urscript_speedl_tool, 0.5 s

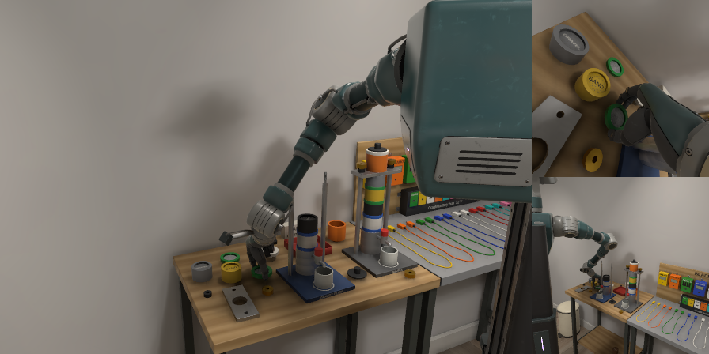R -18 568 996, 17 98 6, -33 0 94, 51, tips 15 14 124, 24 79 125, 6 80 125, -10 40 61, -21 40 55. Base. Camera 595, 0 29 96, 100 1 0

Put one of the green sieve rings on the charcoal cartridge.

speedl(in_tool([-0.027, 0.017, -0.138, 0.00, 0.00, 0.00]), a=5)
rq_move(160)
set_thumb([0.000, 0.001, -0.002])
set_index([0.000, 0.000, 0.000])
set_middle([0.000, 0.000, 0.000])
set_ring([0.000, 0.002, -0.003])
set_little([-0.002, 0.002, -0.006])
set_base([0.000, 0.000, 0.000])
